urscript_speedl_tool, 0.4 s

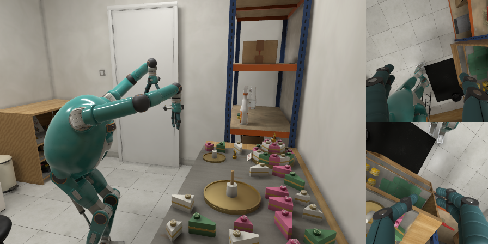R -42 393 1436, 1 100 0, -31 0 95, 35, tips 0 -27 145, 12 26 147, -12 26 147. L -223 247 1767, 1 100 1, 81 0 -59, 126, tips 0 75 145, 12 -74 147, -12 -74 147. Base. Camera 541, 0 25 97, 100 1 0

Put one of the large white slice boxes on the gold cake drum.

speedl(in_tool([0.000, 0.000, 0.000, 0.00, 0.00, 0.00]), a=5) # right
rq_move(183) # right
set_thumb([0.000, 0.000, 0.000]) # right
set_index([0.000, 0.000, 0.000]) # right
set_middle([0.000, 0.000, 0.000]) # right
speedl(in_tool([0.000, 0.000, 0.000, 0.00, 0.00, 0.00]), a=5) # left
rq_move(0) # left
set_thumb([0.000, 0.000, 0.000]) # left
set_index([0.000, 0.000, 0.000]) # left
set_middle([0.000, 0.000, 0.000]) # left
set_base([0.228, -0.128, 0.096])
